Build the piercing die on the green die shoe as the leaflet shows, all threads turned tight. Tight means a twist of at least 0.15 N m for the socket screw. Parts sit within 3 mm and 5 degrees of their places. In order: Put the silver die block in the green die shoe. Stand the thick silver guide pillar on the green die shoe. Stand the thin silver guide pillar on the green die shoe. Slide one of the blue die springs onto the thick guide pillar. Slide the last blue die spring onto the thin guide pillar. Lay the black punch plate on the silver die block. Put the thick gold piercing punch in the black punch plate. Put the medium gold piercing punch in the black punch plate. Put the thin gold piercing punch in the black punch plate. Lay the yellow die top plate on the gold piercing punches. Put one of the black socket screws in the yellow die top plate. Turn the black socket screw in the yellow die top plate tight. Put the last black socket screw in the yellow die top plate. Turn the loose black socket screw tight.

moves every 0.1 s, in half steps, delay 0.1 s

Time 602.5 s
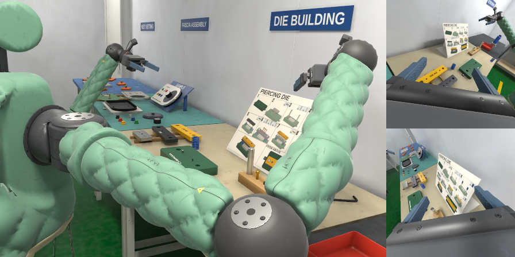C516 R587535485501542591600501499110e520565342 L454541637584530456455495411110e345624619

R496496498 L496498498
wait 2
R498498500e507492505 Le504498498
Re504488504 Le504496496
Re502484502 Le501494494
Re502484502 Le499496492
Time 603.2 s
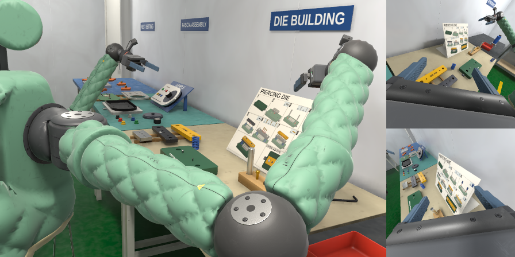C516 R588535485501542591600501499110e520563342 L454540637584530456455496411110e345624619

Re500482500 Le499494492
Re500478500 Le499494492
Re500476500 L498498500e499492492
Re500472500 Le497490490
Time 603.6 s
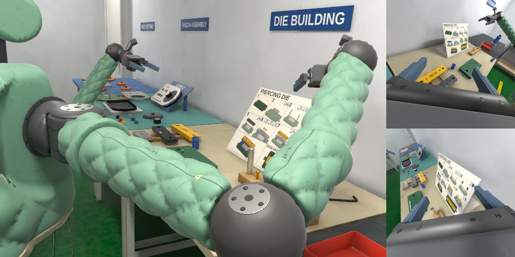C516 R588535485501542591600501499110e518560341 L454541637584530456455496411110e344622617

Re498470498 Le495490488
R496498498e498468498 Le495488486
Re498468498 Le495488486
Re500466500 Le494486484
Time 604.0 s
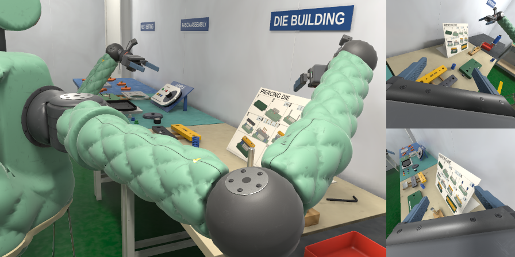C516 R587535485501542591600501499110e516552339 L454541638584530456455495411110e341620615

Re500462500 Le494484484
Re498458500 Le494484482
Re500460500 L496500498e492484483
Re500462500 Le492482485
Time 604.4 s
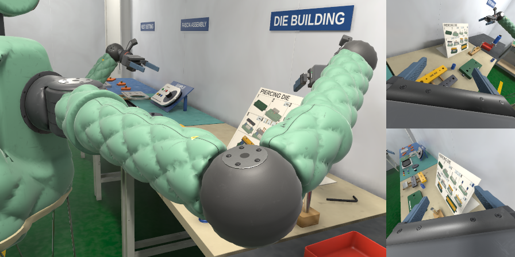C516 R587535485501542591600501499110e514545337 L454541637584530456455496411110e339616611

Re502460502 Le494482484
Re502462502 Le496482484
Re502462502 Le494480484
Re502462502 Le494478484
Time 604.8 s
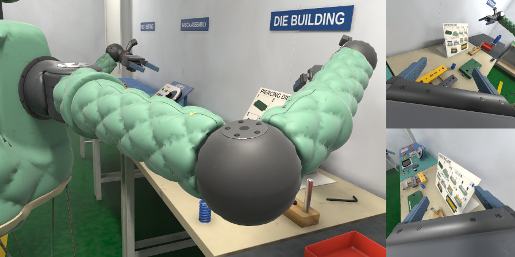C516 R587535485501542591600501499110e512537336 L454541637584530456455496411110e337613608

Re504462504 Le494478484
Re504462504 Le494480484
Re504462504 Le494478484
Re506462503 Le494478484
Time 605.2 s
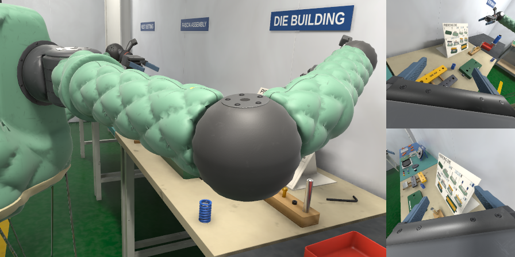C516 R587535485501542591600501499110e511529335 L454541637584530456455495411110e334609604

Re507464505 Le496478484
Re507464505 Le496476484
Re507464505 L498496498e496476484
Re507464505 Le496474484
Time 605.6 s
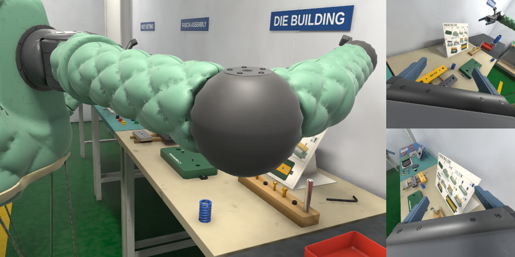C516 R587535485501542591600501499110e511524335 L454541638584530456455495411110e333606602

Re509464505 Le496476484
Re509464507 Le496474484
R498496498e509466507 Le498474484
R498494498e509472507 Le499478488
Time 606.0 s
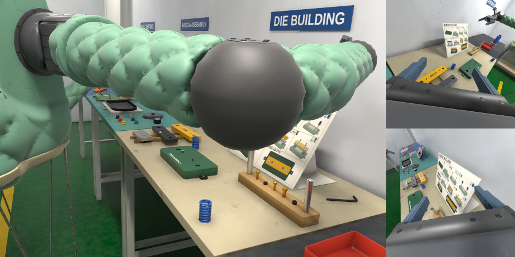C516 R588535485501542591600501499110e510515334 L454541637584530456455495411110e330599597

Re509478507 Le501482490
Re511482507 Le501484494
Re511482507 Le503486494
Re511484507 L496496500e504486496
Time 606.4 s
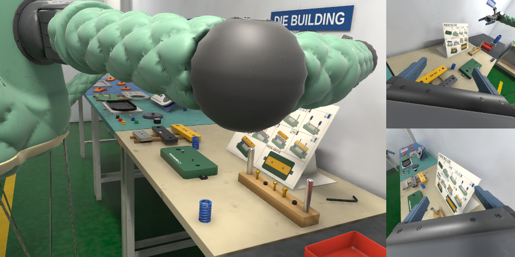C516 R588535485501542591600501499110e510511334 L454541637584530456455496411110e329597596

Le506488495
hold
R496494498
hold
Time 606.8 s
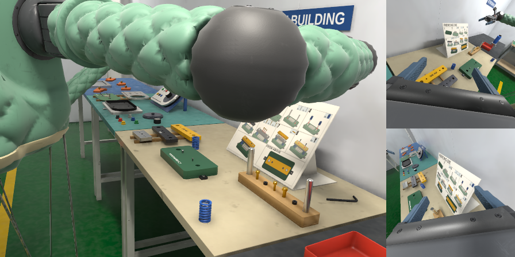C516 R588535485501542591600501499110e510509334 L454541638584530456455495411110e329595594

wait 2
R496496500
R496496502 L494496499 B500500499
R497496508 L492496501 B500501498
R499496512500498500500 L488496503500498500500 B500501496
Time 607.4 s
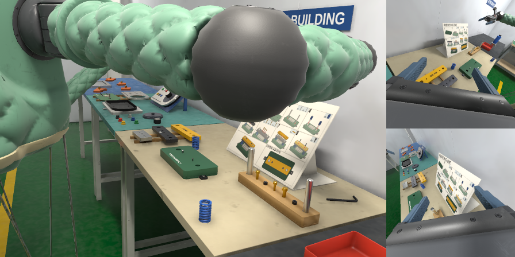C516 R588535485501542591600501499110e510509334 L454541637584531456455496411110e329595595

R498494516 L485496508 B499502494
R498494518500496500500 L483496508500496500500 B499502493
R498494522 L481496508 B499502492
R499496528500496498500 L477496508500496498500 B499503490
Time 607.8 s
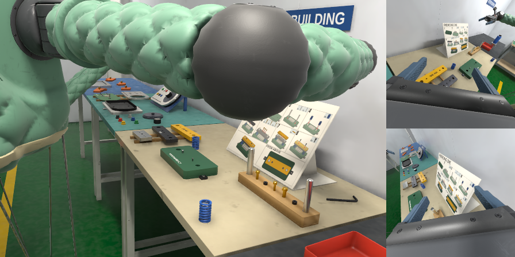C516 R587535485500542591600501499110e510508334 L454540638584531456455495411110e328595595

R501498534500496498500 L477498510500496498500 B499504488
R500496538500494500500 L473498513500494500500 B499504487
R498494540500494500500 L469496515500494500500 B499504486
R498494544500494500500 L467496515500494500500 B499504485
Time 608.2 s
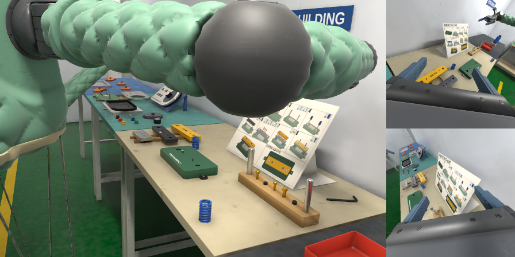C516 R588535485500543590600501499110e511507334 L454541638585530456455495411110e327596597

R501496548500494500500 L464496518500494500500 B499505484
R501496550500494500500 L464496520500492500500 B498505483
R499496552502492500500 L460498520500492500500e479502494 B498505481
R499494556502492500500e553500545 L460498518500492500500 B498506480
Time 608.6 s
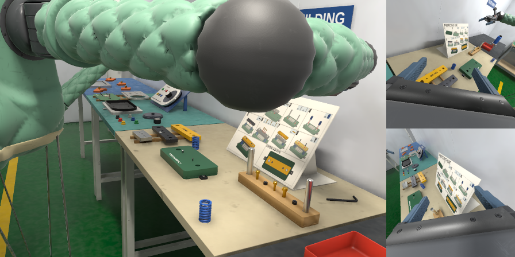C516 R588535485500542591600501499110e511506334 L454541638585530456455495411110e326597599

R500496560500492500500e557502551 L458496520500492500500 B498506479
R500496564500492498500 L454498525500492500500 B498506478
R500496566500492498500 L452498525500492500500 B499507478
R501496568500490500500 L452498525500492498500 B498507477
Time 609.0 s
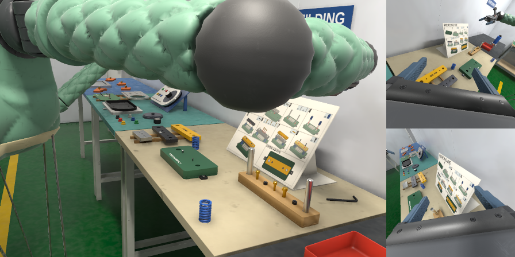C516 R588535485501542591600500499110e511506334 L454541638584531456455495411110e325597600

R501494570500490500500 L450496525500490498500 B498507476
R501496570500490500500 L450496523500490500500e470506497 B498507475
R499496570500492500500 L450496523500490500500e472504499 B498507476
R501496574500490500500 L448496527500490500500e468504499 B498507475
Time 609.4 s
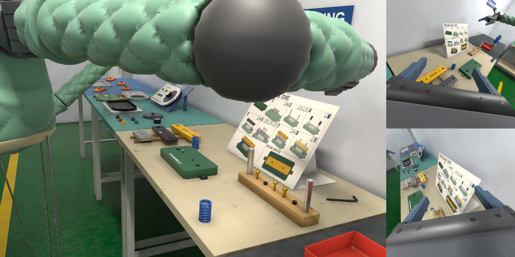C516 R588535485500542591600501499110e510504335 L454541637584530456455495411110e324598604

R501496574500490500500 L447496529500490500500e464502498 B498508474
R501496574500490500500 L448498527500490500500e466502497 B498508474
R501494574500490498500 L446498527500490500500e464502498 B498508475
R499494574500490498500 L446498527500490500500e463502496 B498507475
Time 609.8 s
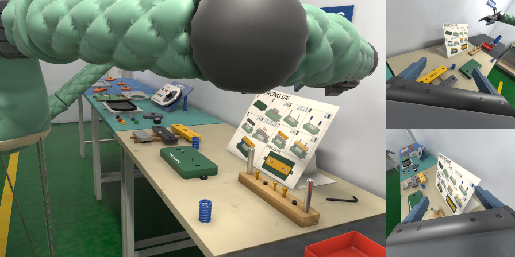C516 R588535485500542591600501499110e509501336 L454541638584530456455495411110e322599607

R501494574500490500500 L448496527500490500500e464500498 B497507474
R501496574500490500500 L448498525500490500500e463502496 B497507474
R501498572500492500500 L448498525500490500500 B498508475
R499496574500490500500 L448498527500490500500 B498508475
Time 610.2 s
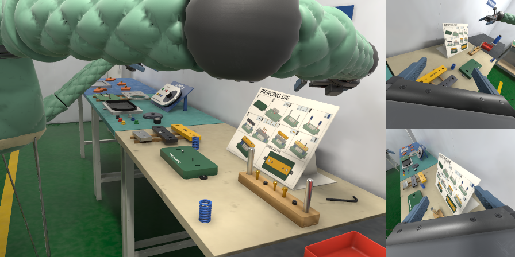C516 R588535485500542591600501499110e507499337 L454540637584531456455495411110e321599609

R499496572500490500500 L450498527500492498500 B498507476
R501496570500492500500 L450498525500492498500 B498507476
R503496568500492500500 L452496525500490500500 B498507476
R500494564500492498500 L454496525500490500500e471502495 B498506478
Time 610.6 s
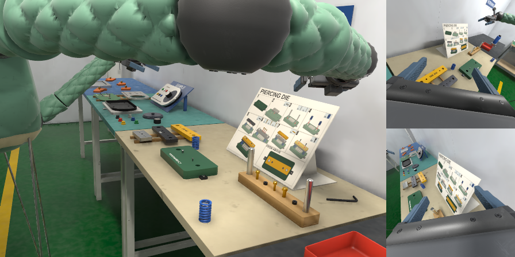C516 R588535485501543590600501499110e505497339 L455541637584530456455495411110e319600613

R498496564500490498500 L454496525500492500500e475504494 B498506478
R500496560500492500500 L456498522500492500500 B498506479
R502496560500492500500e544494558 L460498522500492500500 B498506480
R500494558500492500500e542490556 L460498522500492500500 B499506481
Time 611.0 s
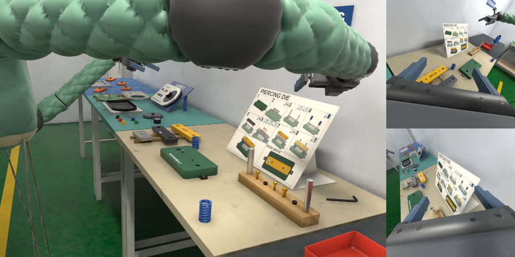C516 R588535485501543590600501499110e503496341 L455540637584530456455495411110e319600615

R499494554500494500500 L462498520500494500500 B499506482
R501498550500494500500 L464500520500494500500 B499505483
R500496544500494500500 L468498517500494500500 B498504484
R500496540500494500500 L469496515500494500500 B498504485
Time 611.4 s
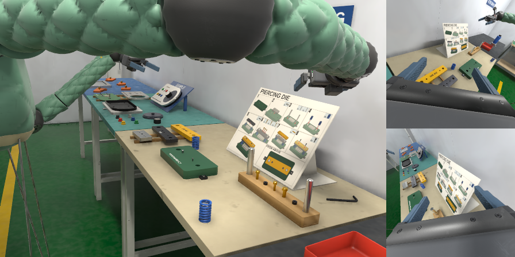C516 R588535485501543590600501499110e501495343 L455541638584530456455495411110e319600617

R498496536500496498500 L473496511500494500500 B499504487
R497496534500496498500 L475496512 B499504489
R501496532500496500500 L477500514500496500500 B499503490
R499496528500496500500 L479500512 B499502491
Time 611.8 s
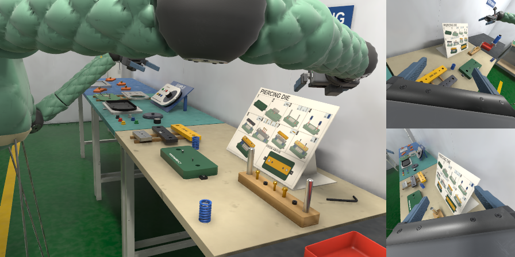C516 R588535484501543590600501499110e500495343 L455540637584531455455495411110e318600618

R498496522 L483498508500496498500 B500502492
R498496516500498500500 L486498505 B500502494
R497496512 L490498505 B500502495
R497496508500498500500 L492498505
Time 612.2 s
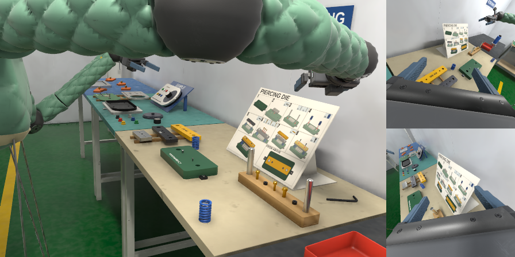C516 R588535484501543590600501499110e499495344 L455541637584530456455496411110e318601619

R498496504
hold
L496496500
hold
